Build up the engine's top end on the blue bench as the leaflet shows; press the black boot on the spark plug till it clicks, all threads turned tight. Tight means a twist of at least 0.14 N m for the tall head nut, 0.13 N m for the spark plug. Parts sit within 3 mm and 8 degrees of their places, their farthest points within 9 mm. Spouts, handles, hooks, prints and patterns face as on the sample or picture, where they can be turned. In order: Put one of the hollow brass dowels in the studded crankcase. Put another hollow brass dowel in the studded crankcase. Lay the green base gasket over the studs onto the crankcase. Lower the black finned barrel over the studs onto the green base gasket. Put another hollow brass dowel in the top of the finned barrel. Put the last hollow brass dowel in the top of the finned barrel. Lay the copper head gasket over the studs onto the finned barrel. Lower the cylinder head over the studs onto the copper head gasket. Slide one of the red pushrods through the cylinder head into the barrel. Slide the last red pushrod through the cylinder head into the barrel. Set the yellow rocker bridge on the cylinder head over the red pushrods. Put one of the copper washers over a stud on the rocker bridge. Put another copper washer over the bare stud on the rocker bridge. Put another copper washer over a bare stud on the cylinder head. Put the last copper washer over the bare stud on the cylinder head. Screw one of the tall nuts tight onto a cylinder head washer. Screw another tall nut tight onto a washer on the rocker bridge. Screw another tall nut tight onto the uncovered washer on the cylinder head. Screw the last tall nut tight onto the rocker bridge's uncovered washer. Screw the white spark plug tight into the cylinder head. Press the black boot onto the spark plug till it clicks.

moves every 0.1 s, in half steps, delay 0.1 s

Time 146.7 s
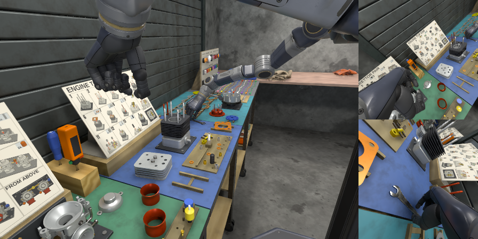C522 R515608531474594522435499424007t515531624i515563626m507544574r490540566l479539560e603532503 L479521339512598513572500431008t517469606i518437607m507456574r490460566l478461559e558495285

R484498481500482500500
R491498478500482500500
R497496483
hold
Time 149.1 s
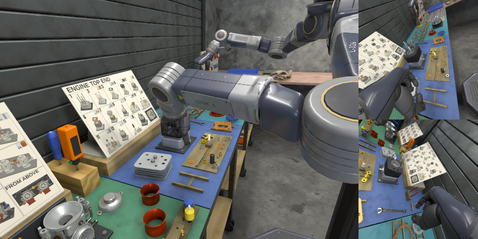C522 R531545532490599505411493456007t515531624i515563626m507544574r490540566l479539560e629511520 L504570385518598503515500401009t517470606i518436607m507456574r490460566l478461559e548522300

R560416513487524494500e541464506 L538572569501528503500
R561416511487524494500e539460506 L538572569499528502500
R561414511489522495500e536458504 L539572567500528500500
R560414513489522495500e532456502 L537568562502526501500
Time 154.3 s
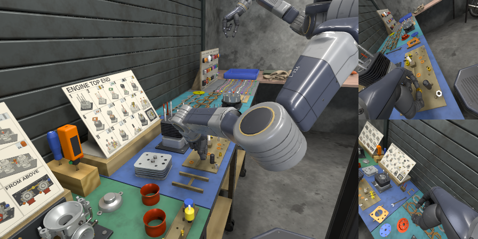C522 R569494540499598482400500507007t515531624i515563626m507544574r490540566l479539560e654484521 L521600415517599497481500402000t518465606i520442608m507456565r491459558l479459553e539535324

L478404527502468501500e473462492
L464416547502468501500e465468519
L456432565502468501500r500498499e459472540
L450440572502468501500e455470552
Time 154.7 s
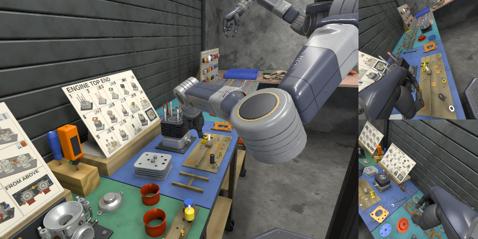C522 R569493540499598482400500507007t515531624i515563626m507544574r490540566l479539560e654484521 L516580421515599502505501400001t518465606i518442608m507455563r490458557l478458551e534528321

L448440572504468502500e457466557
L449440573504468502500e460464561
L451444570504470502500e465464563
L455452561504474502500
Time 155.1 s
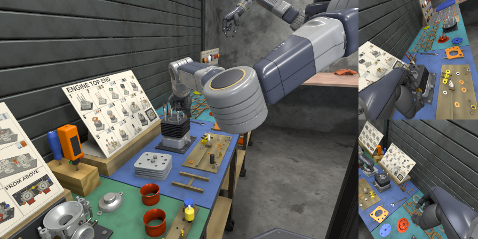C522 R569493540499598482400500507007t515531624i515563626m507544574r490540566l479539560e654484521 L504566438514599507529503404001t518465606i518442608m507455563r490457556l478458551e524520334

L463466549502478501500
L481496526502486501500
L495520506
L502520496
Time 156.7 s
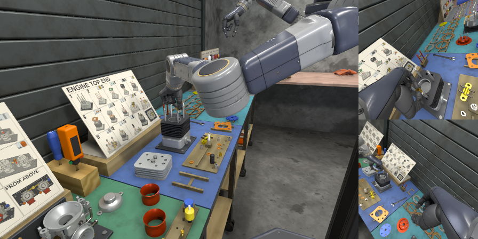C522 R569493540499598482400500507007t515531624i515563626m507544574r490540566l479539560e654484521 L496565449511599511544505410001t518465606i518442608m507455563r490457556l478458551e521518344

L502510496
L501510498
hold
L502502496
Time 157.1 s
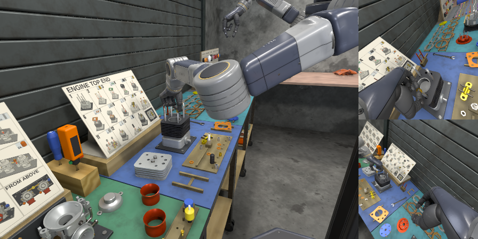C522 R569493540499598482400500507007t515531624i515563626m507544574r490540566l479539560e654484521 L496567449511599511544505410001t518465606i518443608m507455563r490457556l478458551e522520344

L502500496
hold
Lt500491496i502510494
L501504498t502484491i504516488m500500501r500501501l500500501
L501508498t503478486i505521483e498498504
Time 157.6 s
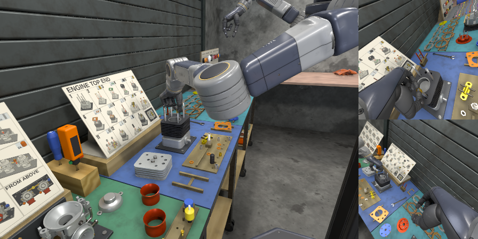C522 R569493540499598482400500507007t515531624i515563626m507544574r490540566l479539560e654484521 L496567449511599511544505410001t518465606i518443608m507455563r490457556l478458551e522520344

L502510496
L502510496t503477486i505522483r500499499l500500499
L501512498m500500499
L501512498
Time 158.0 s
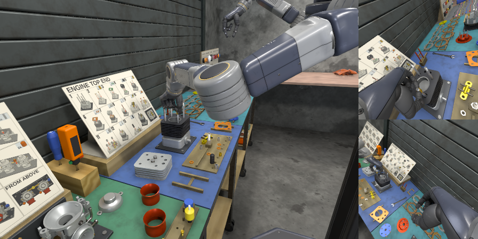C522 R569493540499598482400500507007t515531624i515563626m507544574r490540566l479539560e654484521 L496569449511599511544505410001t518465606i519442608m507455564r490458557l478458552e522520344

L501510498
L501510498
L501510498
L501510498
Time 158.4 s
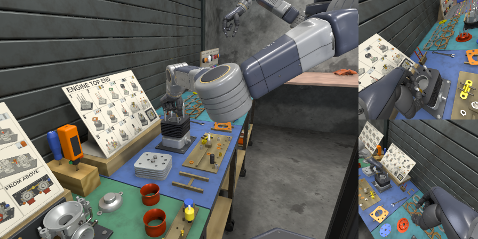C522 R569493540499598482400500507007t515531624i515563626m507544574r490540566l479539560e654484521 L496572449512599511544505410001t518464606i519442608m507455563r490457556l478458551e523521344

L502512496
L502512496
L501512498
L501512498
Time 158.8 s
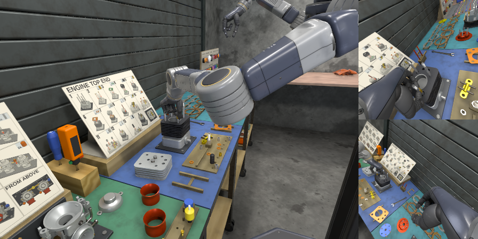C522 R569493540499598482400500507007t515531624i515563626m507544574r490540566l479539560e654484521 L496575449511599511544505410001t518464606i519442608m507455563r490457556l478458551e523523344

L501510498
L501510498
L501512498
L501516498
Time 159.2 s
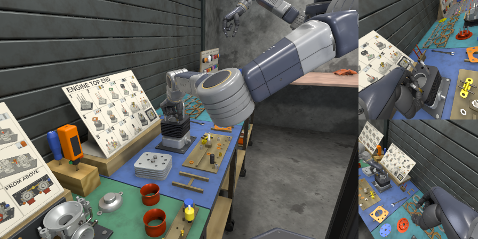C522 R569493540499598482400500507007t515531624i515563626m507544574r490540566l479539560e654484521 L496577449511599511544505410001t518464606i519442608m507455563r490457556l478458551e524524345

L501520498
L501520498
L501520498
L501518498e500500504
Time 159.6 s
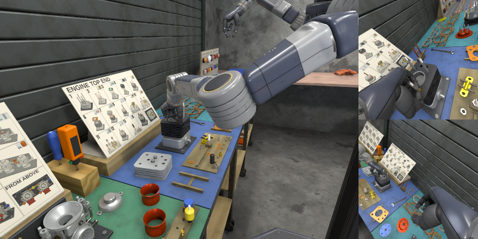C522 R569493540499598482400500507007t515531624i515563626m507544574r490540566l479539560e654484521 L496580449511599511544505410001t518464606i519442608m507455563r490457556l478458551e525525345

L502518496
L502522496
Lt503477485i505522484
L502522496498502499500
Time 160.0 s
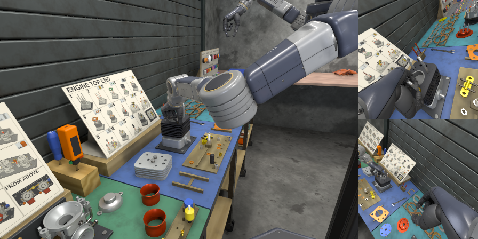C522 R569493540499598482400500507007t515531624i515563626m507544574r490540566l479539560e654484521 L496581449511599512544506410001t517464606i519442608m507455563r490457556l478458551e525525345

hold
hold
L501510498494500495500t503482490i504518489
L500498500491500491500t501494497i501507497
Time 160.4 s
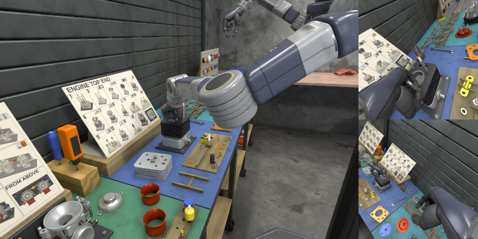C522 R569493540499598482400500507007t515531624i515563626m507544574r490540566l479539560e653484521 L496581449511599511543506410001t517465605i518442608m507455563r490457556l478458551e525525346

L501492498495500493500t500501500i500499500
L503486499t500502499i500497500
L504478497t500503501i500496500
L504474497
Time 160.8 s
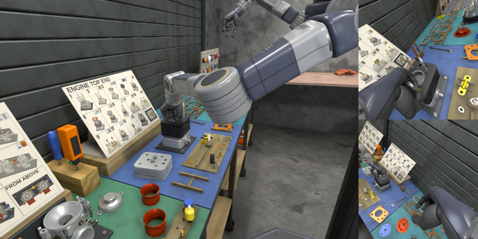C522 R568494540499598482400500507007t515531624i515563626m507544574r490540566l479539560e654484521 L496580449516599507544499410002t517466606i518442608m507455563r490457556l478458551e523523347

L504476497t500501500i499497500m500500502r500501501l500501501
L502482496m500501506r500501502
Lm500502507r500502506l501502505
L501496498m500501507r500501504l501501503
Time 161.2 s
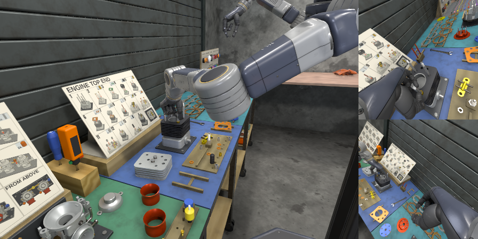C522 R569493540499598482400500507007t515531624i515563626m507544574r490540566l479539560e654484521 L496575449515599507544500410006t517468606i518438608m507456565r490458557l478459552e522522347

Lm499500506r500503504l501501506
Lt500500501r500501505
Lt500496501i501505500r500501505l501501504
hold
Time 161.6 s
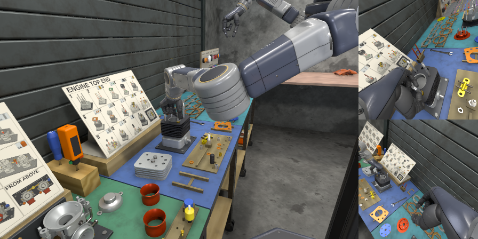C522 R569493540499598482400500507007t515531624i515563626m507544574r490540566l479539560e654484521 L496575449515599507544500410006t517468606i518437608m506457573r490460562l478461557e522521347

Lt500496500i501505500m500500501
Li500505500
Lt500503500i500505500
Li500505500
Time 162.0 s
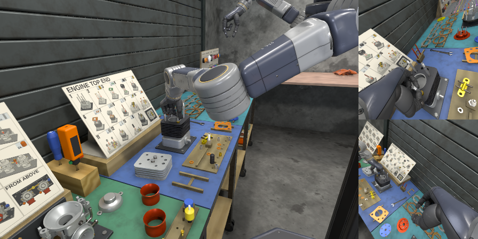C522 R569493540499598482400500507007t515531624i515563626m507544574r490540566l479539560e654484521 L496575449515599507544500410000t517464607i519443608m506457574r490460566l479461559e522521347

Lt500500499i500502499
Lt501495497i501505496m500500498r500499498l500499499
Lt501491495i502507494m500500497r500500497l500500497
Lt501493496m500500497
Lm500500497r500500497l501500497
Lt500495498i500506496m500500497r500500497l501499497
L502498496t500498499i500504498m500500497
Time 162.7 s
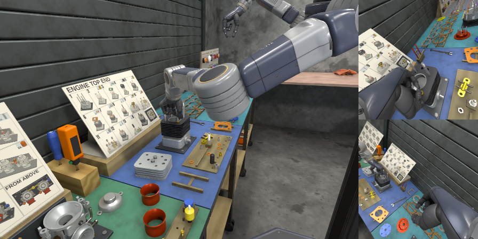C522 R569493540499598482400500507007t515531624i515563626m507544574r490540566l479539560e654484521 L496575449515599507544500410000t518464605i520445607m506457571r491460563l479461556e522521347

L502504496i500503498m500500497r500500497l500500498
L502512496t500499499m500500497l500500498
L502518496t500498499i501504498m500500497r499499497
L502524496t500497499m500500497l500499498
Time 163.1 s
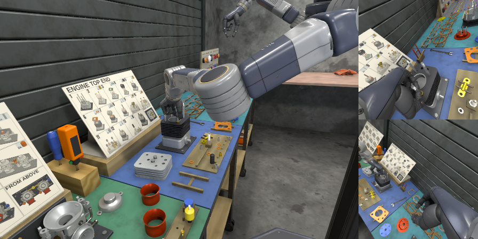C522 R569493540499598482400500507007t515531624i515563626m507544574r490540566l479539560e654484521 L496576449515599508544500410000t518464605i519445607m506457567r491460559l479460553e523522347

L502526496t500496499i501505498m500499498
L502524496t500495498i501506497m500499498r500499499l500499499e501504503
L502522496t500494498i501507497l500499499
L500524496t500493498i501508497m500499499r500499499
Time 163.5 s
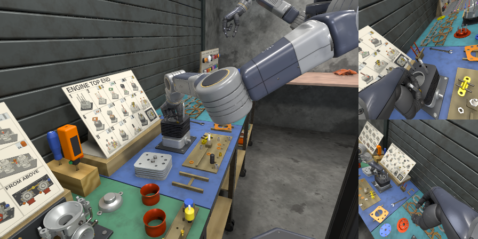C522 R569494540499598482400500507007t515531624i515563626m507544574r490540566l479539560e654484521 L496580449515599508544500410000t518464605i519445607m506456564r490459557l479459552e523523347

L500530496r500499499
L500538496t500493498i501508497r500499499
L500544496r500498499
L500550496
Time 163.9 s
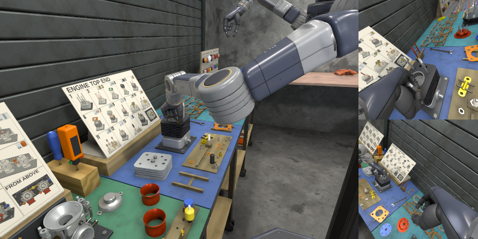C522 R570493539499598482400500507007t515531624i515563626m507544574r490540566l479539560e653484521 L496580450515599509544502410000t518465604i519445606m506455563r490458556l478459551e524524348

L500550496
hold
hold
L500524496t500496500i501504499
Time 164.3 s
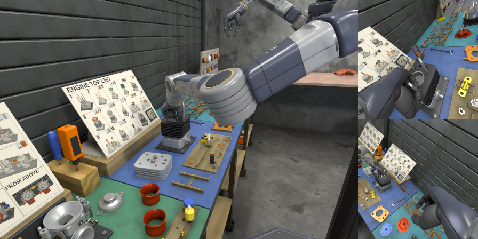C522 R570493539498598483400500507007t515531624i515563626m507544574r490540566l479539560e653484521 L496580449514599510544503410000t518464603i519445605m506455563r490457556l478459551e524524348

L500504496t500500501i500501500
L500500496t500502500i500499500
L502500496t500504501i499497500
hold
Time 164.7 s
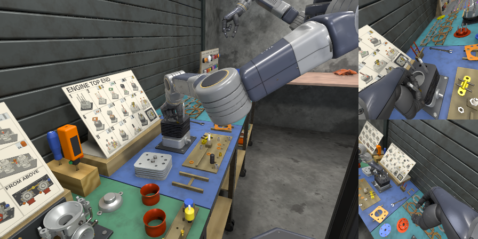C522 R568494540499598482400500507007t515531624i515563626m507544574r490540566l479539560e653484521 L496580449515599507543500410001t519465603i519444605m506455563r490457556l478459551e523524347

Lt500502500
Lt500500499i500499500
Lt500499499
L501496498i500498500
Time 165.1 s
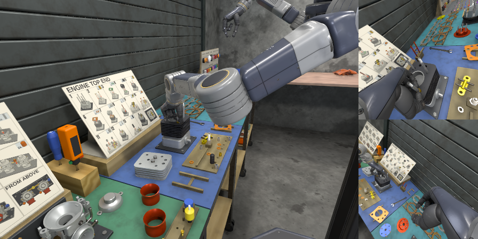C522 R569493540499598482400500507007t515531624i515563626m507544574r490540566l479539560e654484521 L496580449515599507544500410004t518468604i519442605m506455563r490457556l478459551e523524347

L501478498i500499500e494486499
L501456498t499501501i499497501m500501503r500501502l500501501e488476497
L502438496t499502502i499497502m500501507r500504504l501503503e487470496
L502428496t499503502i499496501m500502508r500501505l500502505e486468498
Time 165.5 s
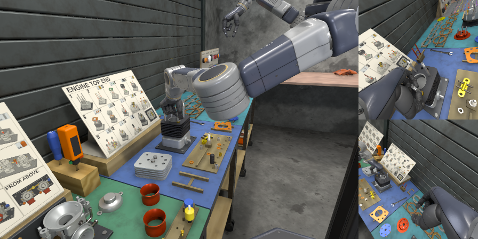C522 R569493540499598482400500507007t515531624i515563626m507544574r490540566l479539560e654484521 L496574449515599507544500410005t518467604i518440606m506456564r490457557l478459551e522521347

L502418496t500502502i500497501m500501507r500501503e486464498
L507422495m500500502r500500506l500500502e487464496
L529468481i500499501m500500502l500499503e499490479
L554522466m500499502r500501505e512520461
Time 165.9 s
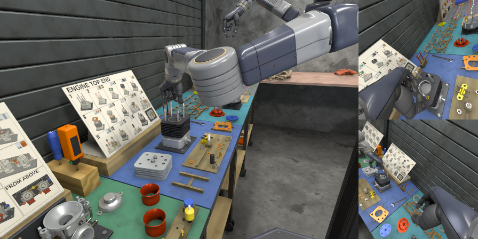C522 R569493540499598482400500507007t515531624i515563626m507544574r490540566l479539560e654484521 L497557449515599507544500410008t518470606i518436607m506457571r490459563l478461556e519513345

L564554460m500500503e522538455
L564566460l501500501e529544458
L565570462m500500501l501501502e534548461
L565570462e538548463
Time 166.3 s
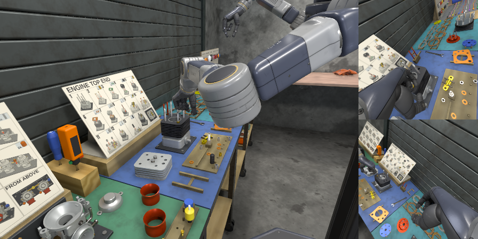C522 R569493540499598482400500507007t515531624i515563626m507544574r490540566l479539560e654484521 L511570440515599507544500410009t518470606i518436608m506457574r490460566l478460558e524520336

L563570461e540546462
L563570461e544544463
L564570460e549544463
L563568461e551540467
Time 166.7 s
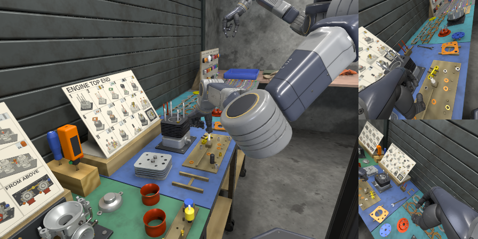C522 R569493540499598482400500507007t515531624i515563626m507544574r490540566l479539560e654484521 L525586432515599507544500410009t518470606i518436608m506457574r490460566l479461560e533531327

L557562465e550534470
L548556470e544528477
L532546480e528520487
L516534490e515510496
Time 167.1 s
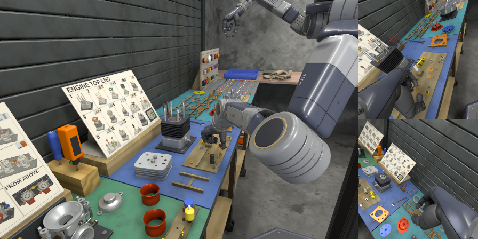C522 R569493540499598482400500507007t515531624i515563626m507544574r490540566l479539560e654484521 L537599426515599508544500410009t518470606i518436608m506457574r490460566l479461560e545539320

L504518495e504504500
Le499500502
hold
hold
L504508506
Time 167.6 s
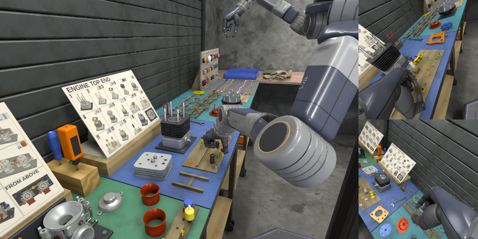C522 R569493540499598482400500507007t515531624i515563626m507544574r490540566l479539560e654484521 L538603425515599507544500410009t518470606i518436608m506457574r490460566l479461560e547540320

L507516514
L506520512
L503522504
L503522499
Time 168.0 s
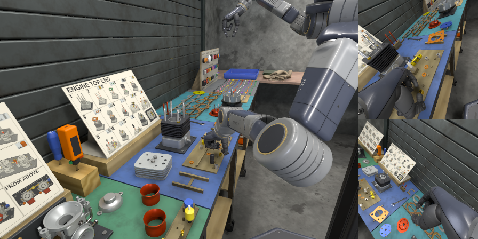C522 R569493540499598482400500507007t515531624i515563626m507544574r490540566l479539560e654484521 L539606428516599507544500410009t518470606i518436608m506457574r490460566l479461560e547542323

L502518496
hold
L501502498
hold
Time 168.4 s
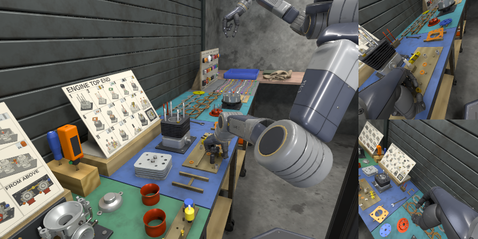C522 R569493540499598482400500507007t515531624i515563626m507544574r490540566l479539560e654484521 L539609428515599507543500410009t518470606i518436608m506457574r490460566l479461560e548543323

hold
L501498498t500496500i500504500
L500498500t500495500i500505500
L500498500503498499500i501505500
Li501505500
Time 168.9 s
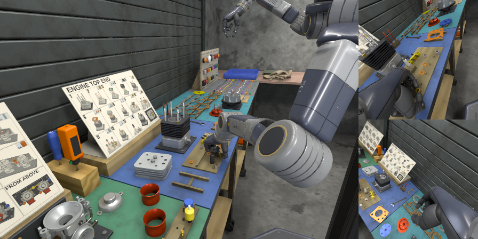C522 R569493540499598482400500507007t515531624i515563626m507544574r490540566l479539560e654484521 L539609428515599507544500410005t518467606i518438608m506457574r490460566l479461560e548544324

L502498496500500500500i501505500
Lt500502500i500502499
Lt500499498i500503497m500500498r500499498l500500498
Lt501495497i501505496m500500497r500500497
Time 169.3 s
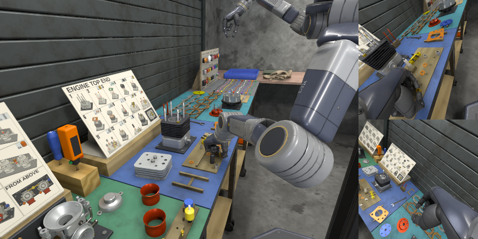C522 R569493540499598482400500507007t515531624i515563626m507544574r490540566l479539560e654484521 L539609428516598508544500410002t518466607i519442609m506457574r490460566l479461560e549544323

Lt501493496m500500497l501500497
Lt501492497i501507497m500500497r500500497
Lm500500497r500500497l501499497
Lm500500497
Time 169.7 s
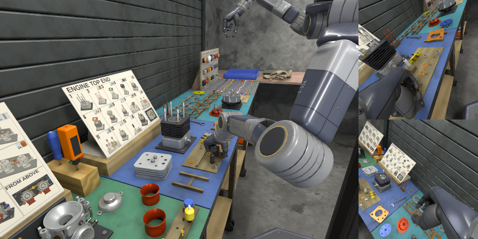C522 R569493540499598482400500507007t515531624i515563626m507544574r490540566l479539560e654484521 L539609428516598508544500410001t518465605i519443607m506457571r490460563l479461557e549544323

Lm500500497r500500497l500500498
Lm500500497r500500497l500500498
L501496498
L501480498m500500497r499499497l500499498
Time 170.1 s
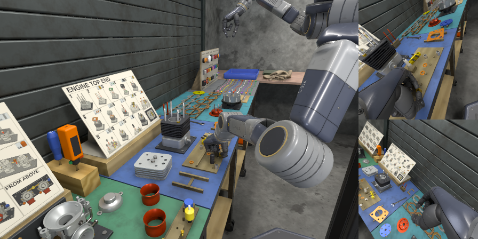C522 R569493540499598482400500507007t515531624i515563626m507544574r490540566l479539560e654484521 L539609428516598508544500410001t518465606i518443608m506456567r491460560l479460554e549544323

L501460498
L500436496502498501500
L499414497502496501500m500499498r500499499l500499499
L497402501499494502500e478482500
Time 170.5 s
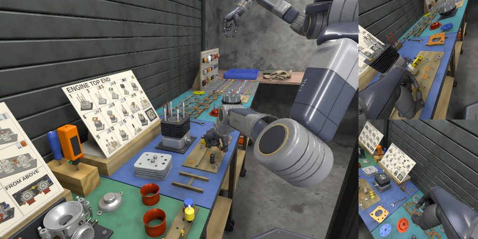C522 R569493540499598482400500507007t515531624i515563626m507544574r490540566l479539560e654484521 L539601428515598508545501410001t518465606i518443608m506456564r490459557l479459552e548542322

L493398505499494502500e469480509
L478404518502494501500r500499499e459478525
L460416532502494501500
L444434547501496503500
